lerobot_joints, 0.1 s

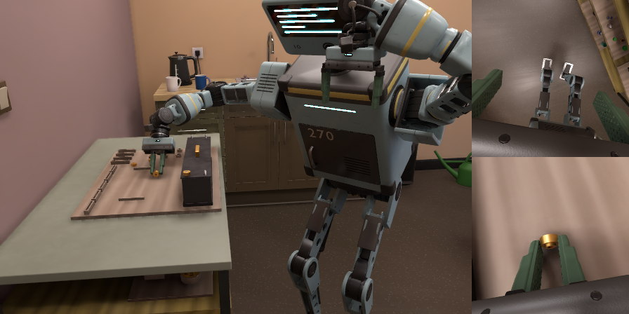R joints -31 77 51 103 110 -50 -45, 449 -517 35, 53 39 -75, 59 -81 0, 20. L joints 146 36 -73 103 122 -115 78, 401 161 353, 0 0 -100, 0 -100 0, 110. Torso joints 387. Base. Camera 1254 519 546, -72 -60 -34, -63 78 -3
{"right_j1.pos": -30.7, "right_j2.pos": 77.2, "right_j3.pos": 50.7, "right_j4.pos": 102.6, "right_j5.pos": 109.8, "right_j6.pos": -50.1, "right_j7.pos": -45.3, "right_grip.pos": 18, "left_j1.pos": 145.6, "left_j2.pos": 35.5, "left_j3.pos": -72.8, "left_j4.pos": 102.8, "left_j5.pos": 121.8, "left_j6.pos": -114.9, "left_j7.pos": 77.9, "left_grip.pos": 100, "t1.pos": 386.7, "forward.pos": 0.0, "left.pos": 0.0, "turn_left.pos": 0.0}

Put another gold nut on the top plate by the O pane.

{"right_j1.pos": -29.5, "right_j2.pos": 76.0, "right_j3.pos": 47.9, "right_j4.pos": 101.5, "right_j5.pos": 113.9, "right_j6.pos": -47.3, "right_j7.pos": -50.4, "right_grip.pos": 31, "left_j1.pos": 145.6, "left_j2.pos": 35.5, "left_j3.pos": -72.8, "left_j4.pos": 102.7, "left_j5.pos": 121.8, "left_j6.pos": -114.9, "left_j7.pos": 77.8, "left_grip.pos": 100, "t1.pos": 386.9, "forward.pos": -0.1, "left.pos": -0.2, "turn_left.pos": 0.0}
